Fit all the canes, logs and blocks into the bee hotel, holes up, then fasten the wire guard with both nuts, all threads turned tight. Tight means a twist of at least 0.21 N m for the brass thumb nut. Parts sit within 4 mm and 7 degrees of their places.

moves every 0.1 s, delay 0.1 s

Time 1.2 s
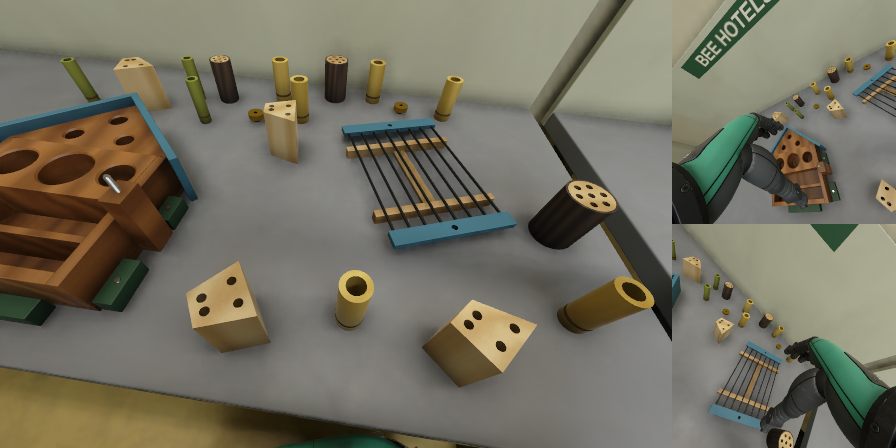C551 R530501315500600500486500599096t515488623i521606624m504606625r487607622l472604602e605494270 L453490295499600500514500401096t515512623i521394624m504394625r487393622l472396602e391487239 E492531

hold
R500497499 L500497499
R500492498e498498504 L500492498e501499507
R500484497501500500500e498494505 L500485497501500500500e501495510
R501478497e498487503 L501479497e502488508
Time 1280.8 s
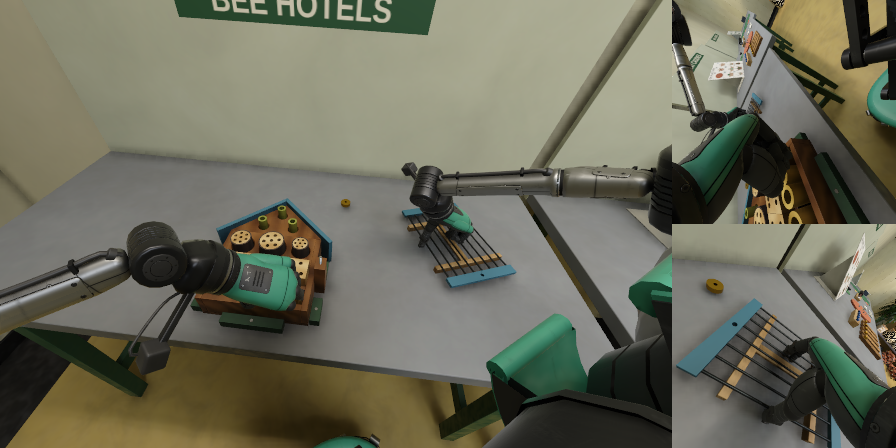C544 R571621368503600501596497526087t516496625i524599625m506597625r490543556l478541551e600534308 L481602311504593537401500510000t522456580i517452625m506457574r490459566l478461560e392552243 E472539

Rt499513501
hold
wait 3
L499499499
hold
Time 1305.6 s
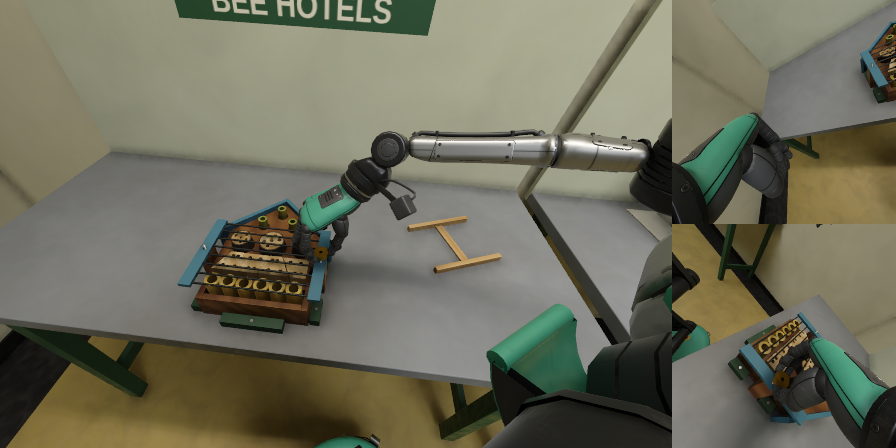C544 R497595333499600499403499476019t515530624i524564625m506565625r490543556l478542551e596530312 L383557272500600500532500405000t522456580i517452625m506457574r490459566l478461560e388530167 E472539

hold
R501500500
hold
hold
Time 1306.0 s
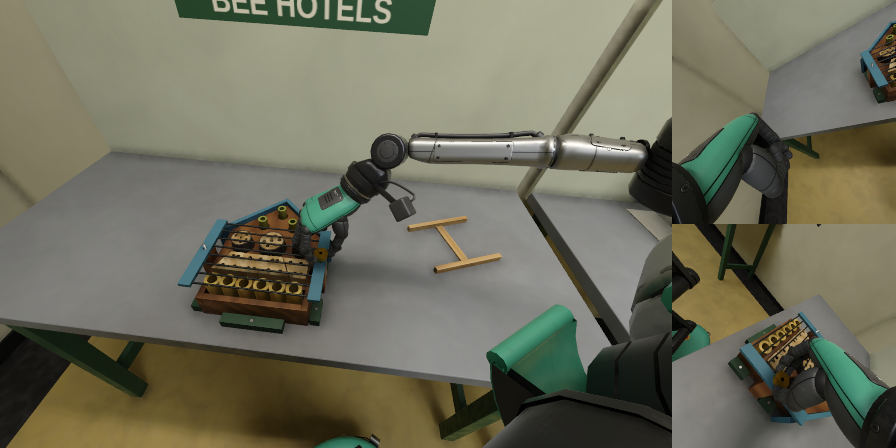C544 R497596333499600499403499476019t515530624i524564625m506565625r490543556l478542551e596530312 L383557272500600500532500405000t522456580i517452625m506457574r490459566l478461560e388530167 E472539

hold
R500501500t501516495i499493498m500491497
R500502500t502520493i498491497m500489496
R500503499t502521493i498490497m500488495
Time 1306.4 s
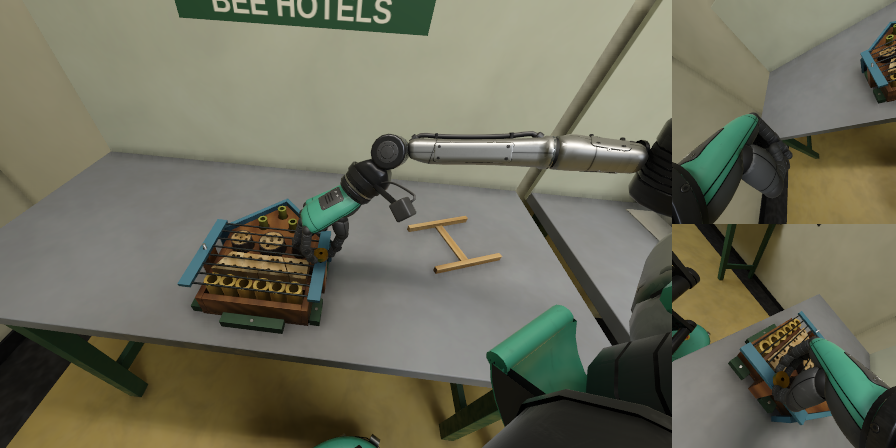C544 R497596333499600499403499476019t515531624i524563625m506565625r490543556l478542551e596530312 L383557272500600500532500405000t522456580i517452625m506457574r490459566l478461560e388530167 E472539

R500502499
R500501500
R500500500500502500500
R501500500500516500500
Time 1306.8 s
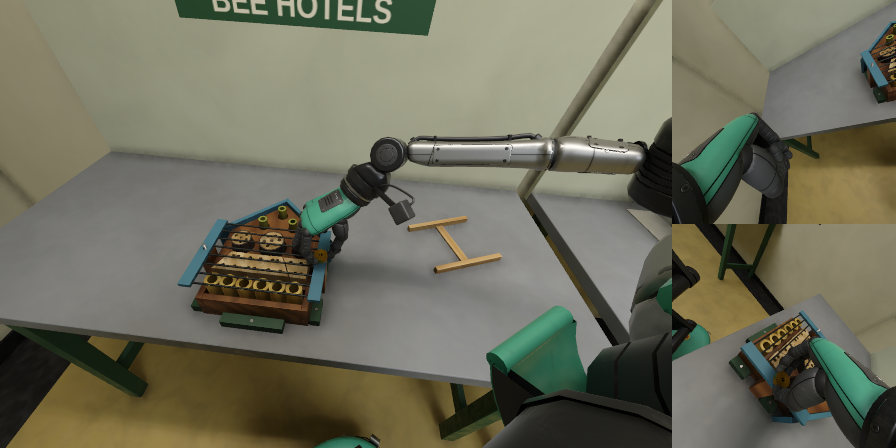C544 R497597333499600499403499476018t515531624i523563625m507565625r490543556l478542551e596530312 L383557272500600500532500405000t522456580i517452625m506457574r490459566l478461560e388530167 E472539

R501500500500531500500
R501500499500540500500
R500500499500541500500
R500500500500541500500
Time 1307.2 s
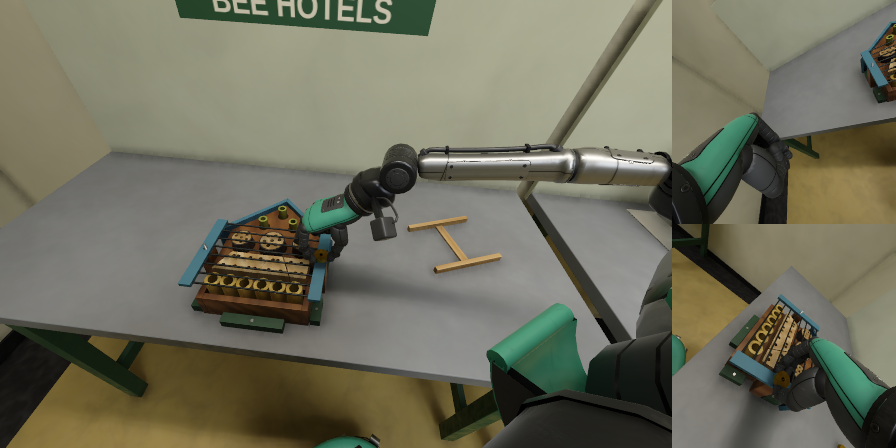C544 R497597333499600500402499518018t515531624i523563625m507566625r490543556l478542551e600531309 L383557272500600500532500405000t522456580i517452625m506457574r490459566l478461560e388530167 E472539

R500500500500542500500
R500500500500544500500
R500500500501546500500e482496518
R500500501501551500500
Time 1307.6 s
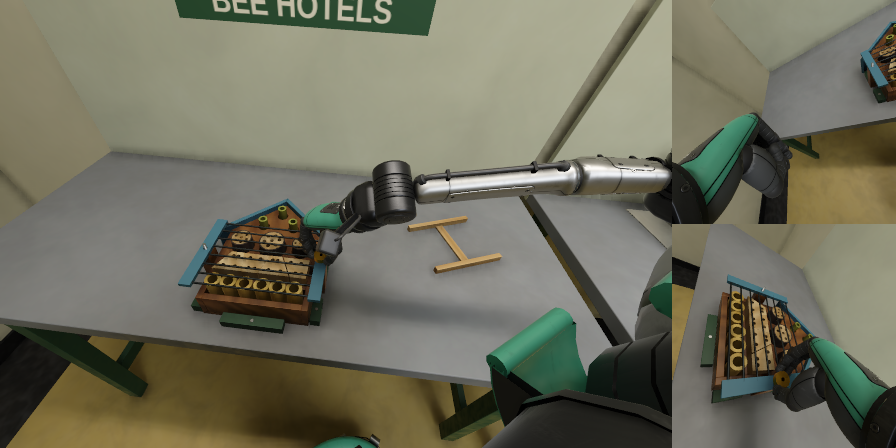C544 R496597333499600500429500570018t515531624i523563625m507566625r490543556l478542551e599532309 L383557272500600500532500405000t522456580i517452625m506457574r490459566l478461560e388530167 E472539

R500500501500556500500e454493534
R500500501500558500500
R500500501500559500500
R501500500500559499500e440505524
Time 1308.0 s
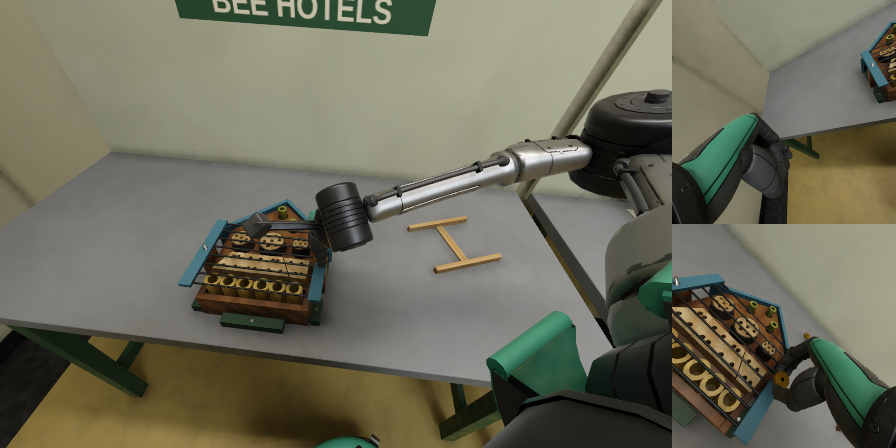C544 R496598333499600501498499600018t516531624i523563625m507565625r490543556l478542551e583530321 L383557272500600500532500405000t522456580i517452625m506457574r490459566l478461560e388530167 E472539

R501500500499559499500t502517494i499492497m499490496e444503517
R501500500499558499500t500507498i500497499m500496499e449490511
R502500499500557500500t499500500i500501500m500501500e456477506
R502500499500540500500t499499500e471479502
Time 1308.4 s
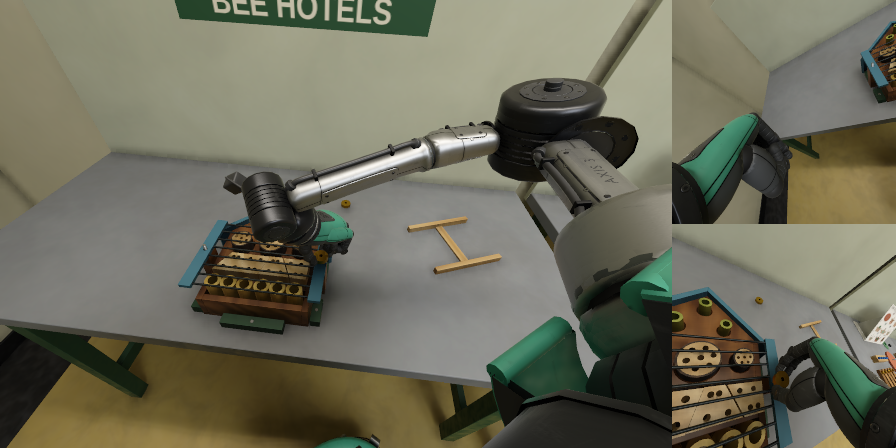C544 R496598334500600501572499570019t516530624i524564625m507566625r490543556l478542551e560530329 L383558272500600500532499405000t522456580i517452625m506457574r490459566l478461560e388530167 E472539

R501500499500518500500t500499500i499502500m500502500
Rt500498500i499502500m500502500
Rt500496500i499504500m500504500
R501499500500500500500t500494500i500505500r500498504l500500503
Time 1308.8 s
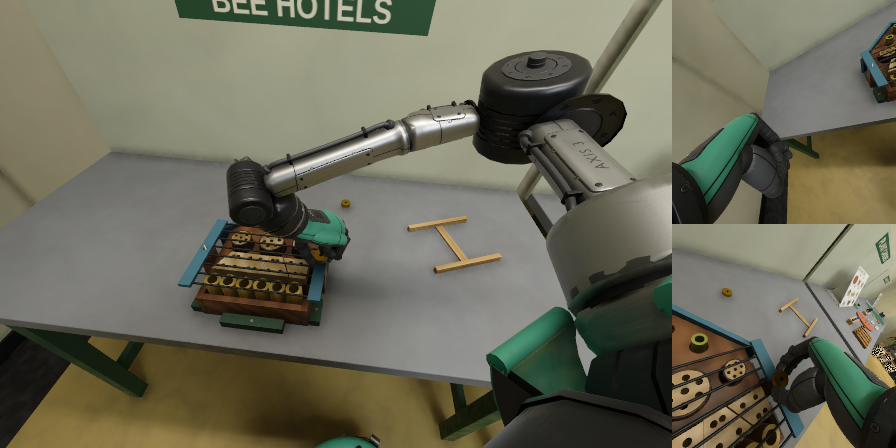C544 R496598334501600501587499549025t515528624i523567625m507568625r490543556l478542551e553525329 L383557272500600500532500405000t522456580i517452625m506457574r490459566l478461560e388530167 E472539

Rr500499504l501498505
Rt500498500i500501500m499500500r500500505l501497504
Rt500499500i500501500m499500500r500499505l501498504
R501500501499500500500r500499505l500499504e501495500
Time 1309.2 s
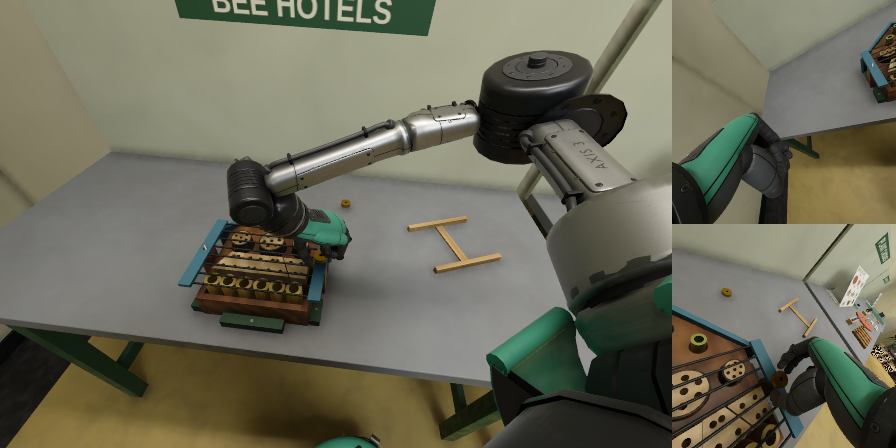C544 R497597334501600501587499549033t515523624i523571625m507571625r490542561l479540556e553525329 L383557272500600500532500405000t522456580i517452625m506457574r490459566l478461560e388530167 E472539

R501500502498491501500r500498503l500500503e503487498 Le501498500
R501500501499468500500r500500502
R500498501500448500500i500499500e530484494
R501500499500438500500
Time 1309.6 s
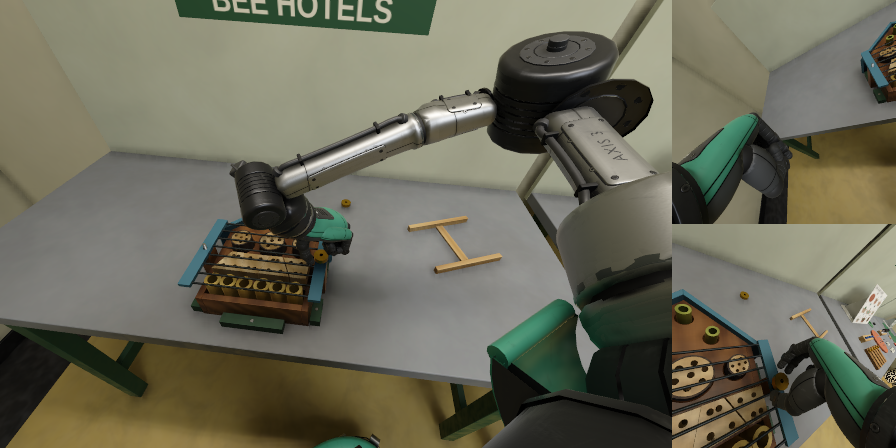C544 R497597334500600500570500571034t515522624i523572625m506571625r490540565l479539559e555521328 L383557272500600500532500405000t522456580i517452625m506457574r490459566l478461560e388529166 E472539

R501499500500437500500
R501500499501437500500
R500500499501437500500e569521473 Le500500500
R500499499500439501500
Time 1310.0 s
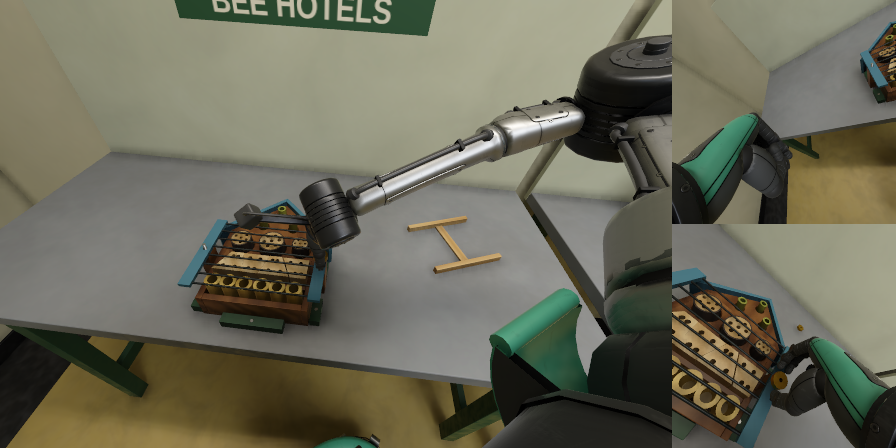C544 R497598334501600499490501599034t515522624i523571625m506571625r490540566l479539559e575519323 L383557272500600500532500405000t522456580i517452625m506457574r490459566l478461560e388529166 E472539

R501499500500443501500
R501499500501448501500
R500500500501453501500
R500500501500456501500
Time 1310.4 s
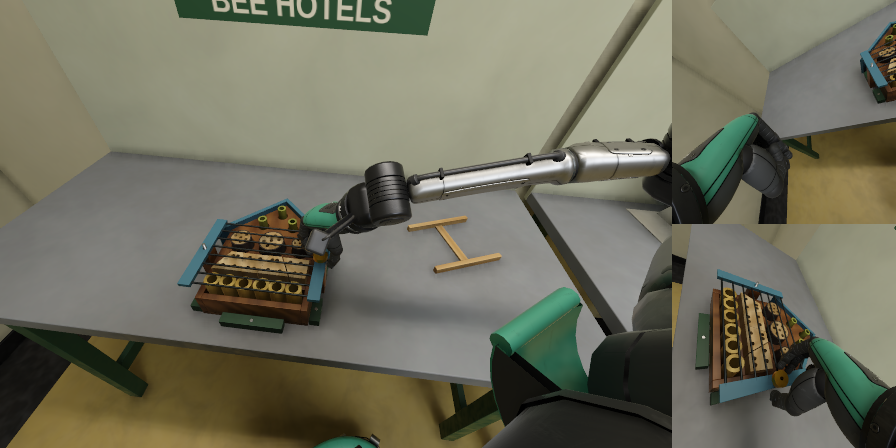C544 R497597333502600500423501564034t515522624i523571625m506571625r490540566l479539559e596527312 L383557272500600500532500405000t522456580i517452625m506457574r490459566l478461560e388529167 E472539

R500499501500459501500
R500499501500460501500
R500499500500460500500
R500500500500458500500
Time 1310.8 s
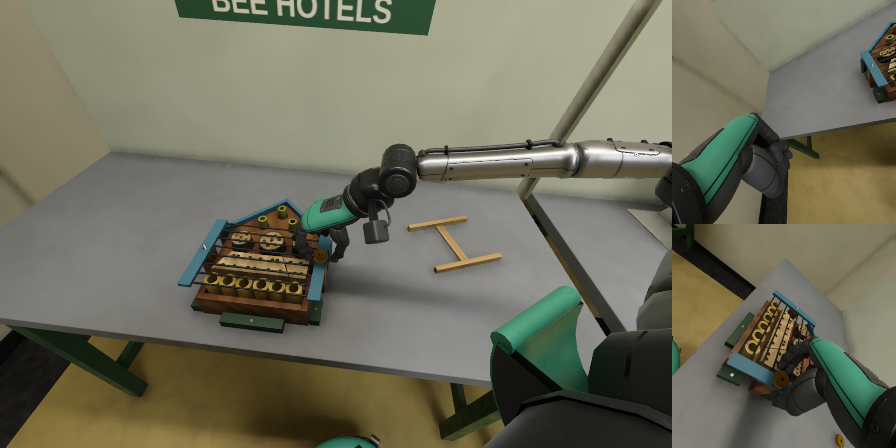C544 R497597333501600501401501511034t515522624i523571625m506571625r490540566l479539559e599528309 L383557272500600500532500405000t522456580i517452625m506457574r490459566l478461560e388529166 E472539

R499500500500455500500
R499499500499451500500
R499499499499444500500
R500500499500439501500
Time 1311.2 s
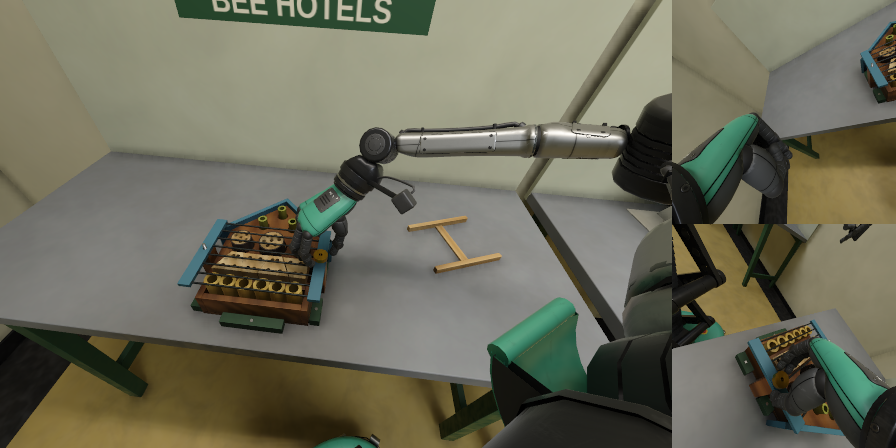C544 R497597333501600501414501449034t515522624i523571625m506571625r490540566l479539559e591527316 L383557272500600500532500405000t522456580i517452625m506457574r490459566l478461560e388529166 E472539

R499500499500437501500e451500525
R500500499500437500500
R500500499501437499500e446496518
R501500499501436499500
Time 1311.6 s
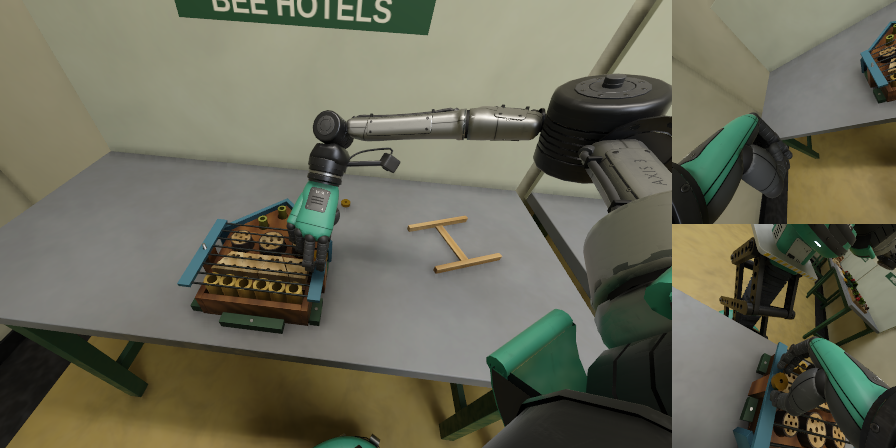C544 R497597333499600500485499401034t515522624i523571625m506571625r490540566l479539559e573528325 L383557272500600500532500405000t522456580i517452625m506457574r490459566l478461560e388529166 E472539

R501500500501436499500e456494508
R501500500501446499500t500505500i500496500m500495500
R501500500501469499500i500495500
R501500500501489499500t500505500i500495500m500495500
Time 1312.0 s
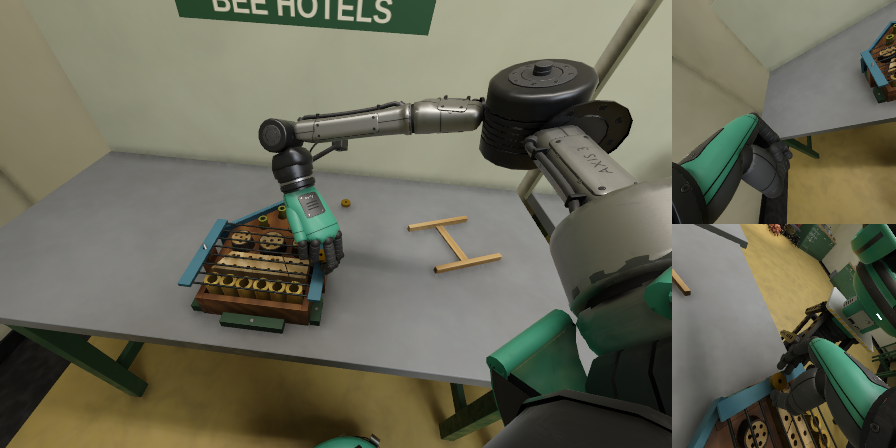C544 R497597333499600499560500420030t515524625i523569625m506569625r490540566l479539559e556526329 L383557272500600500532500405000t522456580i517452625m506457574r490459566l478461560e388529166 E472539

Rt499499500i500495500m500495500
R501500500i500495500m500495500
Ri500495500m500495500
Ri500495500m500495500
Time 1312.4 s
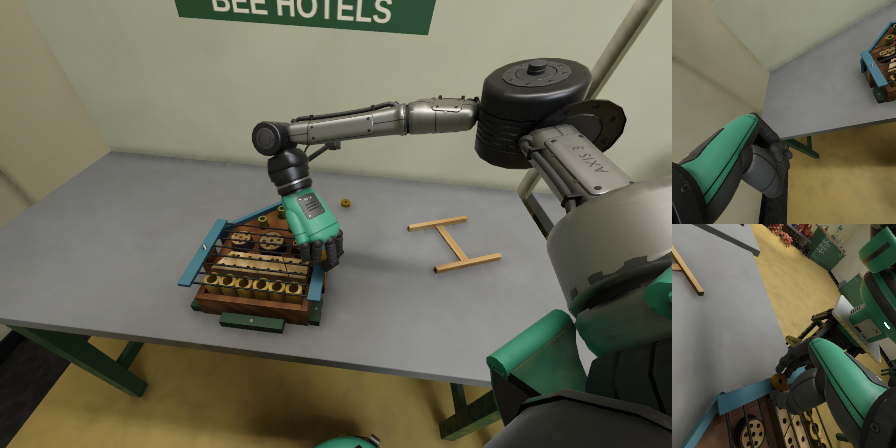C544 R497597333499600499563500422025t515523625i523563625m506562625r490540566l479539559e554526329 L383557272500600500532500405000t522456580i517452625m506457574r490459566l478461560e388529166 E472539

Ri500495500m500495500
Rt500505499i500498499m500499499
Rt501514497i499495498m500496497r500500499l500500499
Rt502522495i498492497m500492496r500500497l501500497
Rt502524493i498490496m500490495
R500500500500509500500i498488496m499489495r500500497
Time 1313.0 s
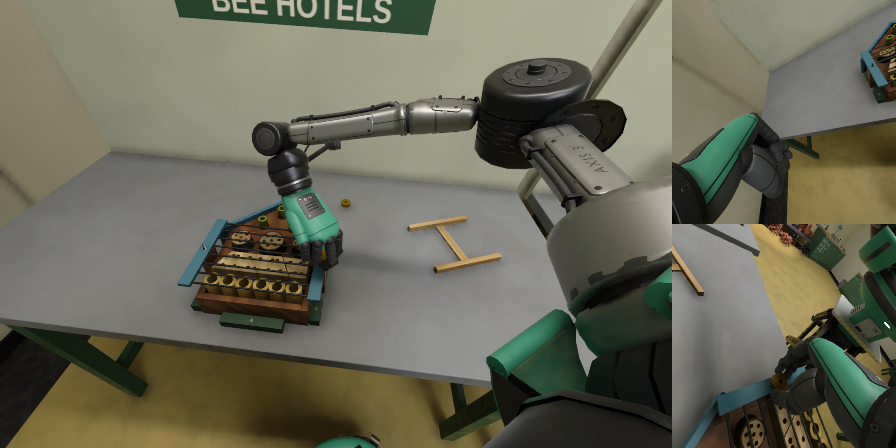C544 R497597333500600500563500422020t515525624i524560625m506560625r490540564l479539558e554526329 L383557272500600500532500405000t522456580i517452625m506457574r490459566l478461560e388529166 E472539

R500500500500532500500r500500497l500500498e517501498
R500499500500552500500m499488495l500500498
R500499500500561500500r500500497l500501498e542503492
R500500500500563501500
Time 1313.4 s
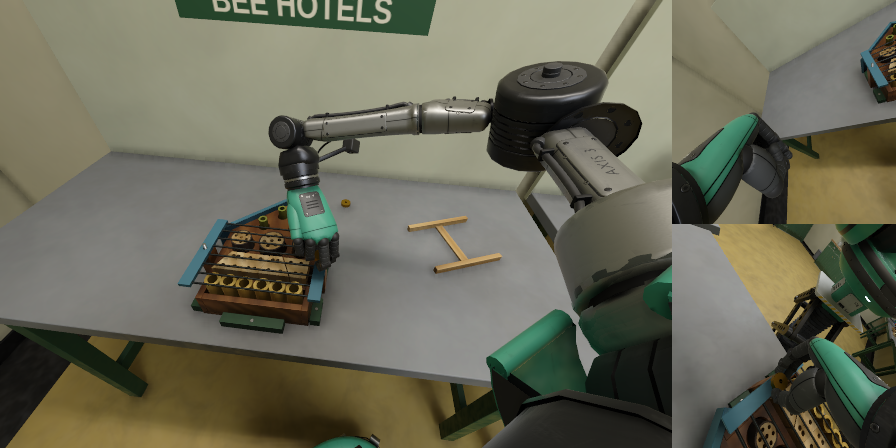C544 R497597333500600500529500404019t515526624i524560625m506560625r490540561l479539555e560527329 L383557272500600500532500405000t522456580i517452625m506457574r490459566l478461560e388529166 E472539

R501500501500564501500r500501497l500501498e552500483
R501500501500564501500
R502499501500564501500
R502499501500561501500t504521494r499501498l500501498e547501472
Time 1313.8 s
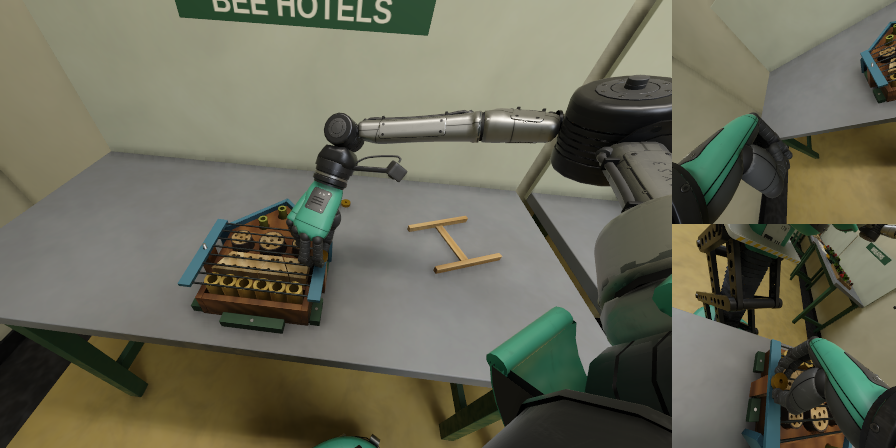C544 R496597333500600501444501417019t514526624i524560625m506561626r490541558l479541553e580528323 L383557272500600500532500405000t522456580i517452625m506457574r490459566l478461560e388529166 E472539

R502500501500554501500
R502500500500548501500
R502500500500545501500r500502499
R502500500500543500500
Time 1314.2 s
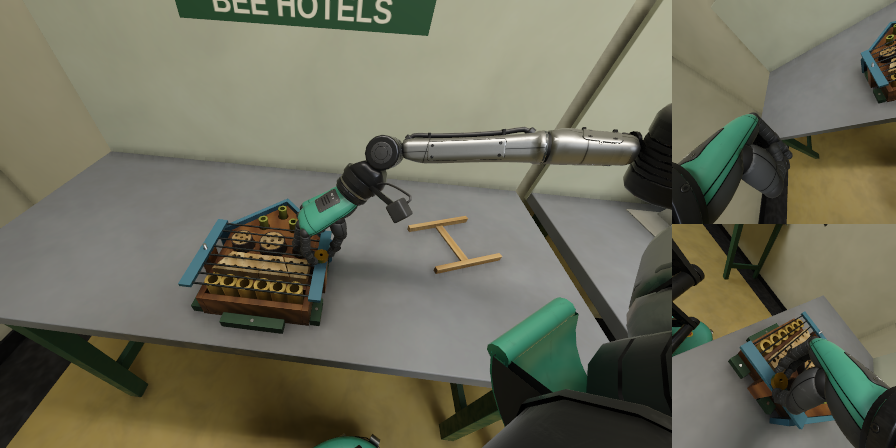C544 R496598334500600501402501480019t514527624i524560626m506561626r490542556l478542551e595528313 L383557272500600500532500405000t522456580i517452625m506457574r490459566l478461560e388529166 E472539

R503500500500541500500
R503500499500541500500
R502500499500542500500
R502500499500544500500
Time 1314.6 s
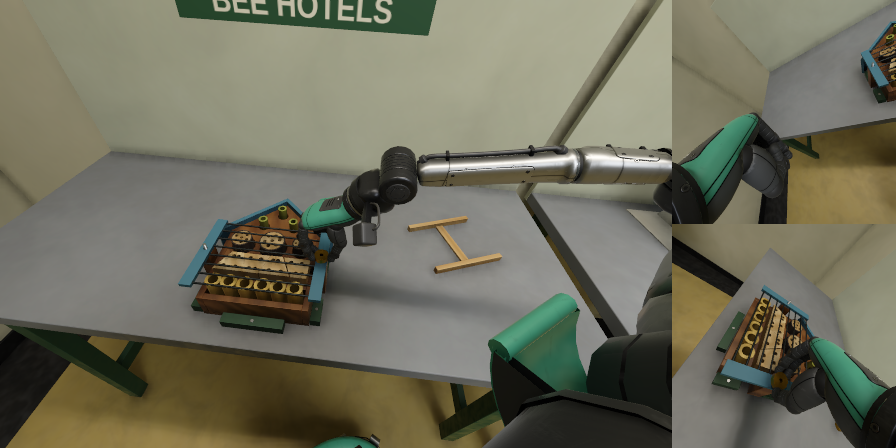C544 R496597334500600500407500538019t514527624i524561626m506562626r490543556l478542551e600530308 L383557272500600500532499405000t522456580i517452625m506457574r490459566l478461560e388529166 E472539

R502500499500548499500e480495518
R501500499500554499500
R501500499500559499500t504520494i497486495m499486494e451491534
R501500499501562499500
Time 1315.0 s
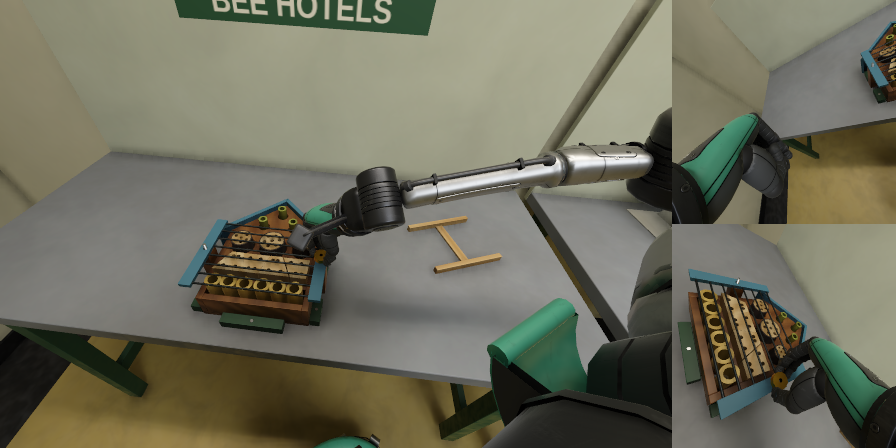C544 R496598334500600499451501587019t515527624i524561626m506561626r490543556l478542551e592528315 L383557272500600500532500405000t522456580i517452625m506457574r490459566l478461560e388529166 E472539

R500500499501563499500e435496531
R500500498500563499500
R499500498499563499500t501512497i499493497m500493497e443502516
R499501498499563499500t500501500i500499500m500499500e448489510
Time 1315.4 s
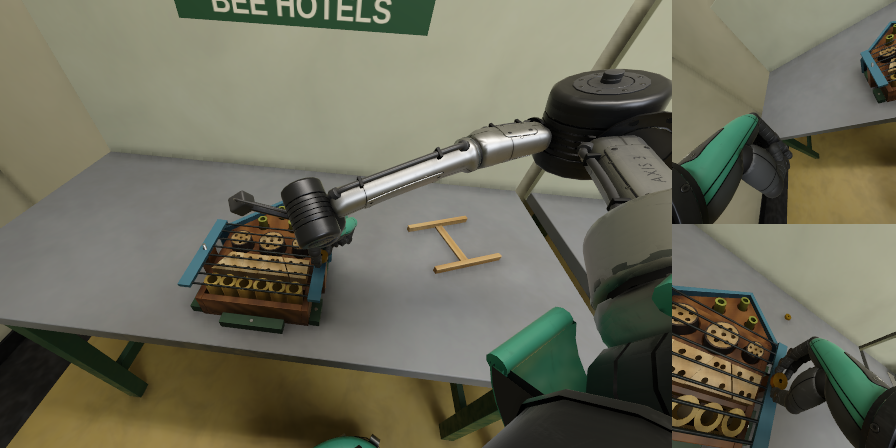C544 R497597334499600500535501594019t516527624i524560626m505560625r490543556l478542551e569527327 L383557272500600500532499405000t522456580i517452625m506457574r490459566l478461560e388529166 E472539

R499500498500552499500t500499500i500501500m500501500e458478504
R499499499500529499500t501498500i500502500m500501500
Rt501498500i500502500m500501500
R500500499t501497500i500502500m500501499
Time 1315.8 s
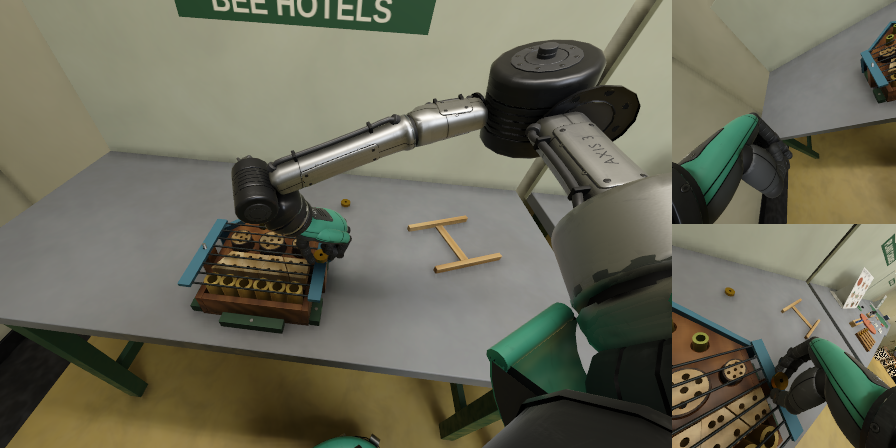C544 R497597334500600500587500550023t516525625i524563626m505563626r490543556l478542551e554522329 L383557272500600500532500405000t522456580i517452625m506457574r490459566l478461560e388529166 E472539

R500499499500500500500t500494500i500509500m500508499r500499502l500499501
Rt499497500i499509499m501509499r500498506l501498505
Rt499500500i499506499m501507499r500498504l500499504
R500500500t499502500i499501500m501501500r500497504l500499503
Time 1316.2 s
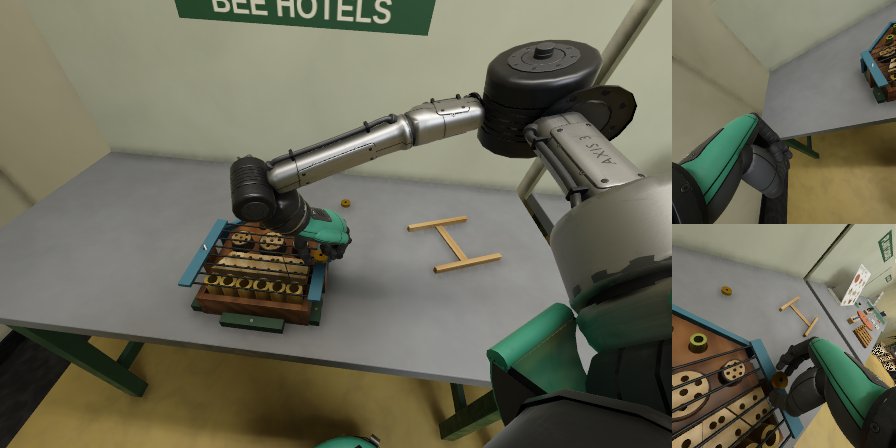C544 R497597334500600500587500549035t516520625i524571626m505570625r490542558l478540552e553522329 L383557272500600500532500405000t522456580i517452625m506457574r490459566l478461560e388529166 E472539

Ri500499500m501500500r500498504l500500502
hold
R500500500500489500500l501500502
R500500501500466500500r500500502e516490497
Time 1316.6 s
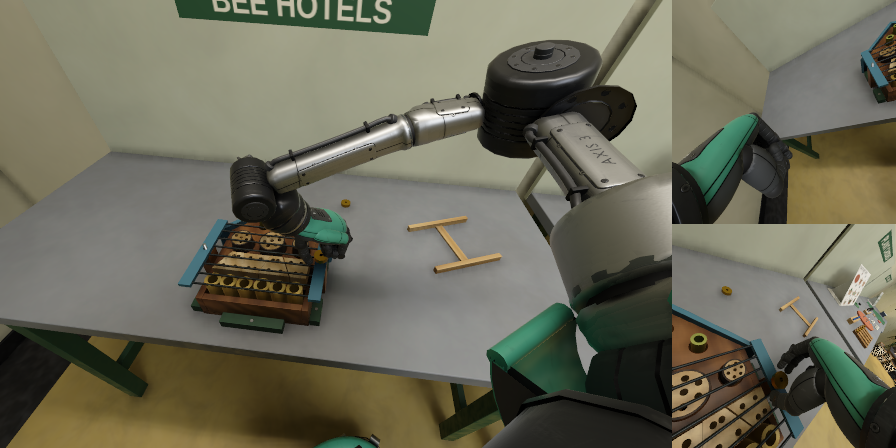C544 R497598334500600500587500549034t515522625i524571625m506572625r490539563l478540556e553522329 L383557272500600500532500405000t522456580i517452625m506457574r490459566l478461560e388529166 E472539

R500500501501446500500l500500502
R501499500501438500500r500501501l500500502e542490491
R501499499501437500500r500501501
R501499499500437500500
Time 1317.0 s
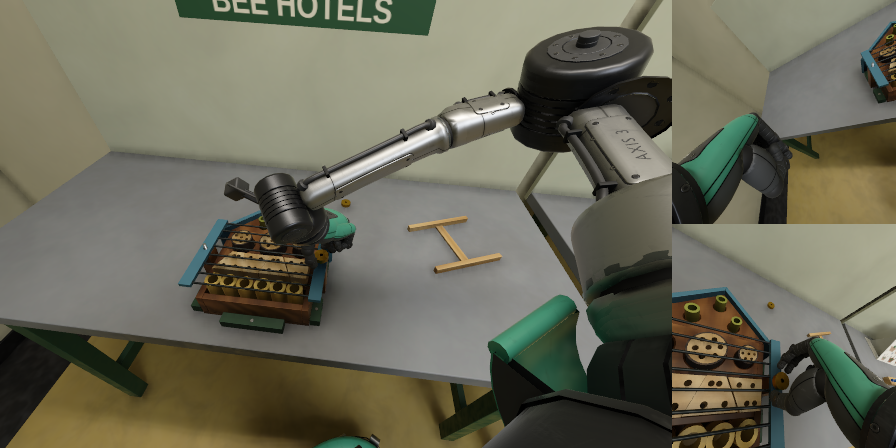C544 R497598334500600500541500591034t515522625i524571625m507572625r490539565l478540558e564519327 L383557272500600500532500405000t522456580i517452625m506457574r490459566l478461560e388529166 E472539

R500499499500438500500
R500499500501440500500
R501499500501443501500
R501499500500449501500
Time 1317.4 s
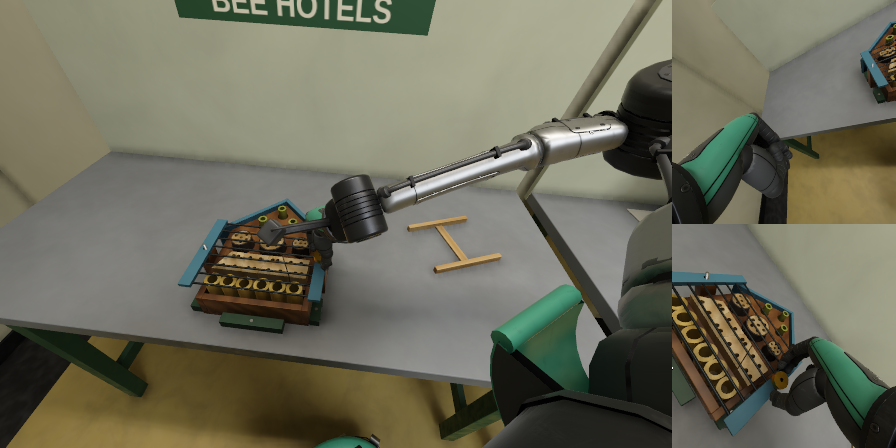C544 R496598334502600499457501590034t515522625i524571625m507572625r490540566l478540559e588522317 L383557272500600500532500405000t522456580i517452625m506457574r490459566l478461560e388529166 E472539

R500500500500455501500
R500500500500458501500
R500500501500460501500e505504495
R500499502500461501500e499507501 Le500499500
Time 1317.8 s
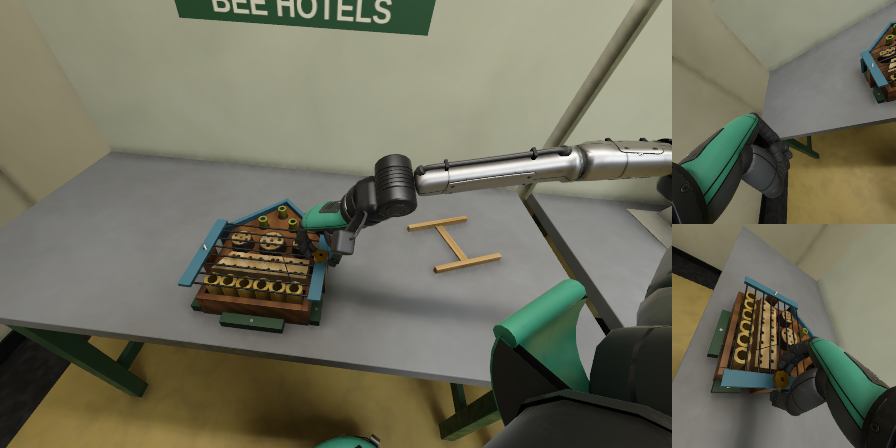C544 R497598333501600501410501544034t515522625i524571625m507572625r490540566l478540559e599526309 L383557272500600500532500405000t522456580i517452625m506457574r490459566l478461560e388529166 E472539

R500499501500461500500
R500500500500458500500
R499499500500454500500
R499500499499450500500
